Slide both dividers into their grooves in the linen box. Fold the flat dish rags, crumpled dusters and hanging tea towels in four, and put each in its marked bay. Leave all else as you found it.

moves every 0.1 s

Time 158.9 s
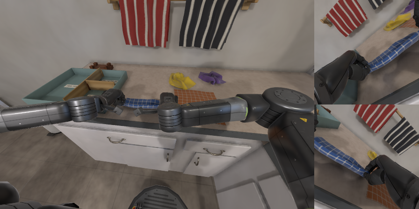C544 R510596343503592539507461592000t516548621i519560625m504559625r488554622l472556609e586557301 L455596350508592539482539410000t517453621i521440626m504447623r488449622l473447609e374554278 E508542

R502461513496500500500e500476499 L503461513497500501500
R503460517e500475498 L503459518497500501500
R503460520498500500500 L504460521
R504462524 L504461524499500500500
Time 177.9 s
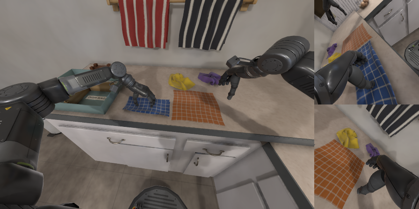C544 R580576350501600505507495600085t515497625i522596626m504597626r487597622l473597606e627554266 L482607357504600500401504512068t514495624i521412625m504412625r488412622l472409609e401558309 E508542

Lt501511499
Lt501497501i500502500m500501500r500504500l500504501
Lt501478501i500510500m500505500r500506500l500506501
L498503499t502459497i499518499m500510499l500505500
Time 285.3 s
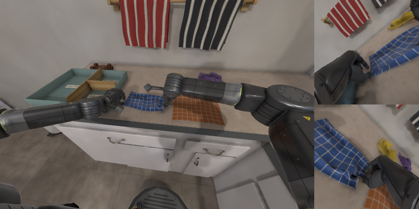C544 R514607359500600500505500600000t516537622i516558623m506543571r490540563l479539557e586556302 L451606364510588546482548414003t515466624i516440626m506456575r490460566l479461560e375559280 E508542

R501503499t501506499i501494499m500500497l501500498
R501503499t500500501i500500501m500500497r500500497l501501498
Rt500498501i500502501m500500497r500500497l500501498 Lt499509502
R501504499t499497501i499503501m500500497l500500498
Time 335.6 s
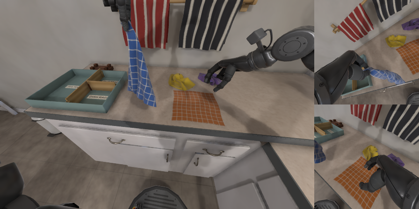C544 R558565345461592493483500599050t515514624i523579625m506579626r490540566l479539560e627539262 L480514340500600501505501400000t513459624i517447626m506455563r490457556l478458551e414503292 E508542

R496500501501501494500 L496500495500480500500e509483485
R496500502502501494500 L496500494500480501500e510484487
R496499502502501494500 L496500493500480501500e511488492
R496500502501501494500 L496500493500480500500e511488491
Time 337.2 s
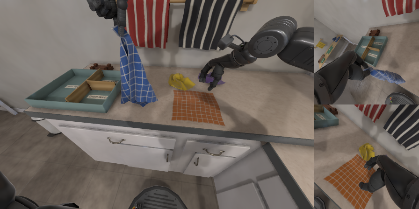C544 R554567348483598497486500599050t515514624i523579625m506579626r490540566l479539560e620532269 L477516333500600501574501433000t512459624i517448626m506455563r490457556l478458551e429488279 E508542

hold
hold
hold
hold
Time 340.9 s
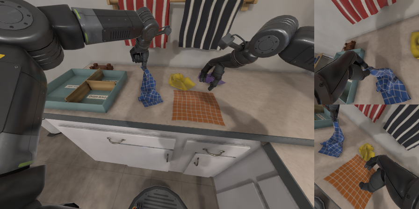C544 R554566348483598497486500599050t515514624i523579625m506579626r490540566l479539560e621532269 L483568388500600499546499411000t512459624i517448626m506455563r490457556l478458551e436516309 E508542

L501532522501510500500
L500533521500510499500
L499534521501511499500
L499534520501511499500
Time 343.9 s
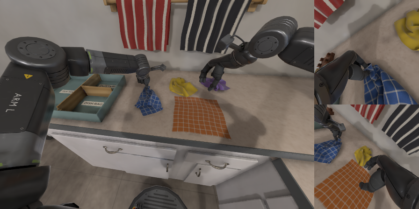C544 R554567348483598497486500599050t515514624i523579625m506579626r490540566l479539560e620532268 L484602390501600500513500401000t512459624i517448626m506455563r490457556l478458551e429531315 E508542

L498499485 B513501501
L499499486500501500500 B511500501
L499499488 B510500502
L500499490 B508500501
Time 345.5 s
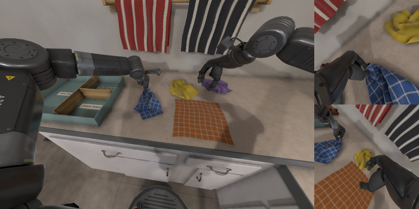C544 R553567348487599497476500597048t515516624i524579625m506578626r490540566l479539560e620533270 L483602384500600500487500401000t512459624i517448626m506455563r490457556l478458551e420531313 E508542

R492502498500492498500t500501500i500498500 L499498499500517499500
R491503498500491498500t500504500m500497499r500500499l500500499 L500498500500517499500e491504498
R490503499501491498500t500501500m500499500l501500500 L499498500500517500500
R489503499501491498500t500504500i500498500m500497500l500500499 L499499499500516500500
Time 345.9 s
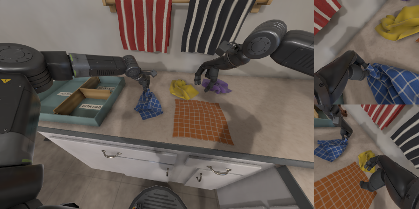C544 R550569348490599496465500594044t515518624i524577625m506576625r490540566l479539559e619534272 L483602385500600500465500406000t512459624i517448626m506455563r490457556l478458551e416533312 E508542

R489503499501491498500t499500500i500499500m500499500l500500501 L499499499500516500500
R488504499501490499500m500500499 L500498499500517500500
R487504499501489499500t500499500i500499500m500501500r500500501 L500498499500517500500
R486505499501489499500 L500498499500517500500
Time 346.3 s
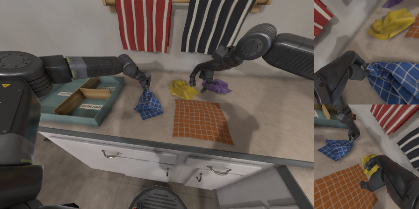C544 R545571348492600496453500588043t515518624i524576625m506576625r490540566l479539560e617535274 L483601385500600500446500416000t512459624i517448626m506455563r490457556l478458551e413537312 E508542

R486505498501489498500i501500500 L500499499500517500500
R485505499501489498500t500501500i500499500m500499500l500500499 L499499499500517500500
R485504499501489499500 L499499499500517499500
R484505499501488499500t500505500i499498500m500498500r500500499 L499498499500516499500
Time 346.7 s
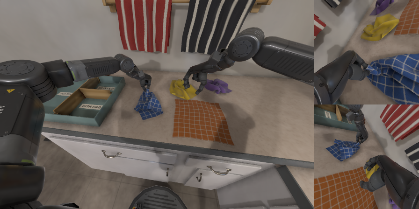C544 R540573348495600496440500580042t515519624i524575625m506575625r490540566l478539559e615536278 L483601385500600500428500431000t512458624i517448626m506455563r490457556l478458551e412543313 E508542

R484505499501488499500t500501500i500499500e492502509 L500499499500516500500
R482506499501487499500t500504500i500498500m500498500 L500499499501517500500
R479507499502487499500t500499500i501500500m500499500 L501499499501519500500e506509504
R475508499502485499500r500500501 L500499499500520500500
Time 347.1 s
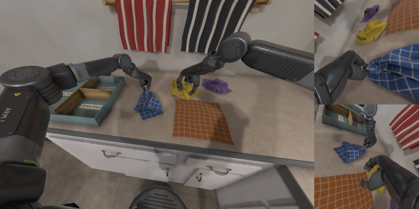C544 R532576348497600497427500568037t515521624i524573625m506574625r490540566l478539559e611537282 L483601385500600500414500449000t511458624i517448626m506455563r490457556l478458551e413547314 E508542

R471509500502484499500t500499500 L500498499500521500500
R468510501502483499500 L500499499500520500500
R465512501501482499500t500501500i499499500 L500499499500520500500
R463513501501482499500m500499500e473509521 L500499498500519500500
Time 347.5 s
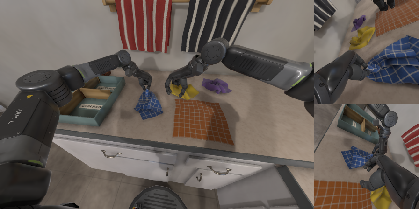C544 R520580348499600498413500549038t515521624i524573625m506574625r490540566l478539559e604541289 L483601385500600500403500474000t511458624i517448626m506455563r490457556l478458551e417551316 E508542

R463513502502483499500e470508522 L500499498500517500500
R463514502502484500500i500499500e469510520 L500499499500514500500
R463514502501485500500 L501499499500511500500
R465516503500487500500 L500499499500508500500
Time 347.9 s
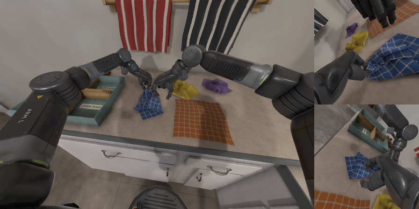C544 R505586350500600500405500530037t515521624i523572625m506573625r490540566l478539559e592545297 L484601384500600500400500492000t511458624i517448626m506455563r490457556l478458551e422553318 E508542

R467518503500488500500 L501499498500505500500
R469519503500490501500 L500498499500503500500
R471519503501491501500 L500498498500502501500
R476516502501494500500
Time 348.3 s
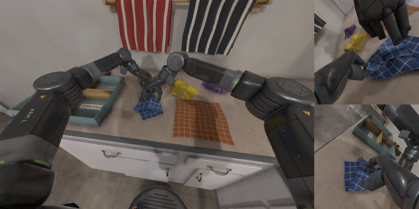C544 R495593351500600499402500518037t515521624i524572625m506573625r490540566l478539559e580551302 L483601384500600500400500496000t511458624i517448626m506455563r490457556l478458551e424554318 E508542

R482513501501496500500
R491506500500498500500e490502502 L501499499
hold
hold
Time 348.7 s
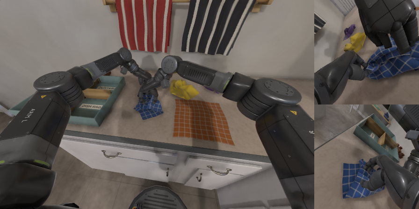C544 R490596352500600500401500514037t515521624i524572625m506573625r490540566l478539559e575552304 L483601384500600500400500496000t511458624i517448626m506455563r490457556l478458551e425554318 E508542

hold
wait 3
R502499499 L502498499
hold
hold
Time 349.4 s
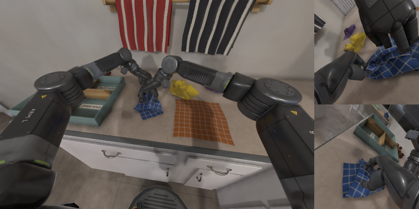C544 R490596352500600500401500514037t515521624i524572625m506573625r490540566l478539559e575552304 L484601385500600500400500496000t511458624i517448626m506455563r490457556l478458551e425554318 E508542

R502498498
hold
hold
R500501499
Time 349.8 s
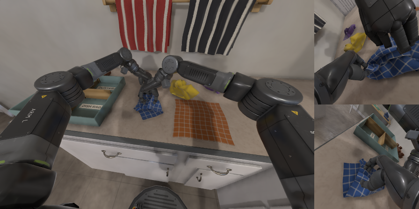C544 R490596352500600500401500514037t515521624i524572625m506573625r490540566l478539559e576552304 L484601385500600500400500496000t511458624i517448626m506455563r490457556l478458551e425554318 E508542

R500504499t500501500
R500509498m500499500
R500512498m500499500
R500514497501500500500t500505499i500498499m500498499r500500499
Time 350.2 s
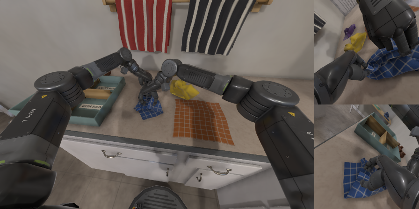C544 R490600352500600500401500514035t515522624i524572625m506572625r490540566l478539559e576554304 L484601385500600500400500496000t511458624i517448626m506455563r490457556l478458551e425554318 E508542

R500513497t500501500i500499500m500499500
R501510498t500504500i500498500m500498500
R501507498t500507499i500497500m500497500r500500497l501500498
Rt500499500i500500501m500500501r500500501l501500500
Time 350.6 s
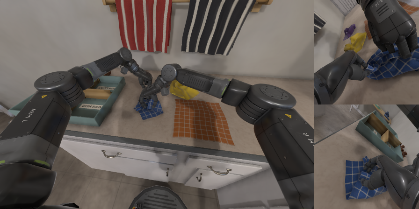C544 R490604351500600500401500514029t515526624i524570625m506570625r490540565l479539559e576557304 L484601385500600500400500496000t511458624i517448626m506455563r490457556l478458551e425554318 E508542

Ri500501500m500501500r500500501
R501499499500500501500
Rl500500501
hold
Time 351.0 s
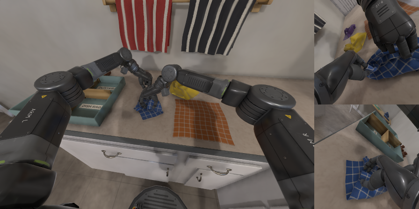C544 R490605351500600500401500514033t515523624i524571625m506571625r490540566l479539560e576557304 L484601385500600500400500496000t511458624i517448626m506455563r490457556l478458551e425554318 E508542

Rt500502500m500499500
R500499499t501509498i500496499m500496499r500500499l500500499
Rt500501500i500500501m500499500r499500500l500500499
Rt500509498i500496499m500496499r500500498
Rt499497501i500500501m500500501r500500501l500500501
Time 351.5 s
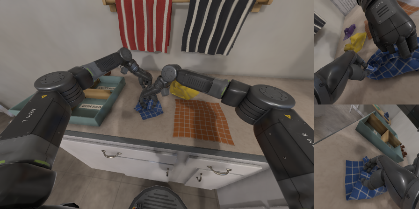C544 R490605351500600500401500514026t515528623i524569625m506568625r490540565l479539559e576557304 L484601385500600500400500496000t511458624i517448626m506455563r490457556l478458551e425554318 E508542

Rt500500501i500498499
Rt501508498i499494499m500495499r500500499l500500499
Rt502521493i499488497m500489496r500500497l501500497
Rt502521493
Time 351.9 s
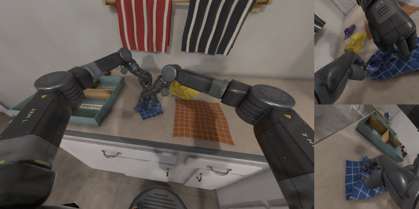C544 R490605351500600500401500514011t516537622i523562624m506563624r490540565l479539558e576557304 L484601385500600500400500496000t511458624i517448626m506455563r490457556l478458551e425554318 E508542

Rt502518493i499490497m499490496r500500497l501501497
Rt501509497m499495498r500500497
R500499499t501512495i499491498m500493498l500500498
Rm500493498r500500497l500500498
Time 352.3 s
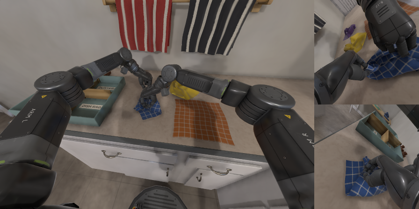C544 R490605351500600500401500514000t516546619i523559623m506557622r490540561l479540555e576557304 L484601385500600500400500496000t511458624i517448626m506455563r490457556l478458551e425554318 E508542

Rt503519490i498486495m500489496l500500498
Rt502519491i498487495r500500497l500501498
Rt503524487i497484494m499487494r500501498l500501498
Rm499487494
R500499499t504527484i497481492m499484492r499501499
Rt505528483i497480491r499501499l500501499
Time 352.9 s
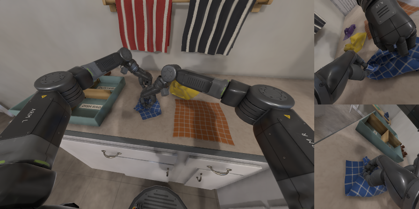C544 R489605351500600500401500514000t516546620i523557625m506555623r490541558l479541552e576557304 L484601385500600500400500496000t511458624i517448626m506455563r490457556l478458551e425554318 E508542

Rt505529483i497480491m499484492
Rr500501499
Ri500479490m500484491r500501499
Rt505530482i501478490
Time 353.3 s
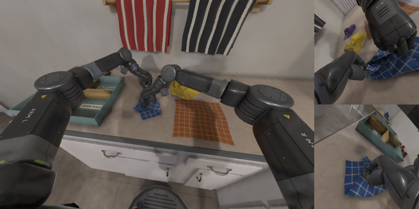C544 R489605351500600500401500514000t516546620i519558625m507554624r490542557l478542551e575557304 L484601385500600500400500496000t511458624i517448626m506455563r490457556l478458551e425554318 E508542

Rm498483490r500502499
Ri496478490
Rt503530481m498484490
Rt503530481
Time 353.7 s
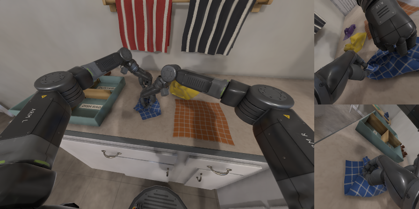C544 R489605351500600500401500514000t517548620i523556625m505552623r490543556l478542551e576557304 L484601385500600500400500496000t511458624i517448626m506455563r490457556l478458551e425554318 E508542

Ri496478490
Rm498484490
Ri496476489m498483490
hold
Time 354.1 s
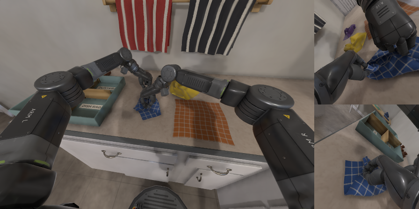C544 R489605351500600500401500514000t518548621i523558626m506552624r490543556l478542551e576557304 L484601385500600500400500496000t511458624i517448626m506455563r490457556l478458551e425554318 E508542

Rt503531481
hold
Rt503531480i493477489m499484490
hold
Ri493476489
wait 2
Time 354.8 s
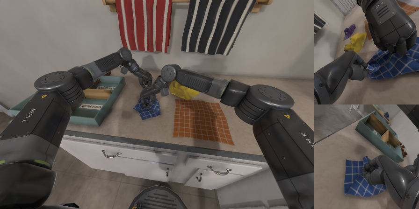C544 R489605351500600500401500514000t518548621i525557626m505550623r490543556l478542551e576557304 L484601385500600500400500496000t511458624i517448626m506455563r490457556l478458551e425554318 E508542

Rt503531480
Ri494475488
hold
hold
Rm499484490
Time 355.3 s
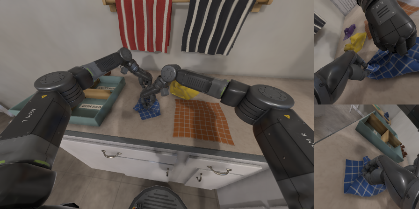C544 R489605351500600500401500514000t518548621i526557626m505550623r490543556l478542551e576557304 L484601385500600500400500496000t511458624i517448626m506455563r490457556l478458551e425554318 E508542

hold
R501496496 L502496498
R502492492 L502491497500501500500
R504487486500499500500 L503483495
R506482481e513487496 L504477494501501500500
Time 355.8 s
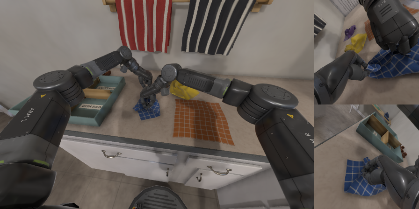C544 R490602349500600500401500513000t519548621i526557626m506551623r490543556l478542551e577556303 L484598384500600500400500497000t511458624i517448626m506455563r490457556l478458551e425552318 E508542

R507477477 L505473494501501500500
R507474476 L506469493
R507473476 L507468493500502500500e506482499
R506472478 L508467493
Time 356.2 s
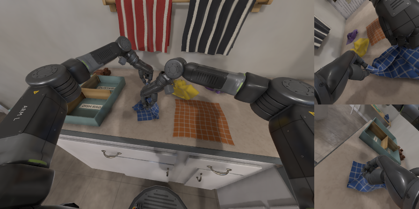C544 R492595342500600500401500513000t519548621i526557626m506551623r490543556l478542551e584550301 L486589382500600501400500498000t511458624i517448626m506455563r490457556l478458551e425547318 E508542

R505471479 L508467493500502500500
R505471482 L508467493
R504470483 L509466493500502500500
R504470485e505481494 L510467492
